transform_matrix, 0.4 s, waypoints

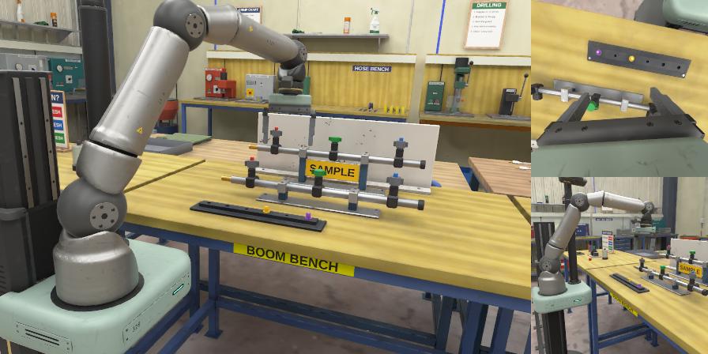R 261 477 203, 4 -13 -99, -97 -26 0, 110. Base. Camera 559 -529 372, -32 91 -25, 94 34 4
matrix: 0.258 -0.966 0.036 0.261 -0.957 -0.260 -0.130 0.477 0.135 -0.001 -0.991 0.203; gripper: 0.110
base: 0.000 0.000 0.000

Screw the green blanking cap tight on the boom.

done
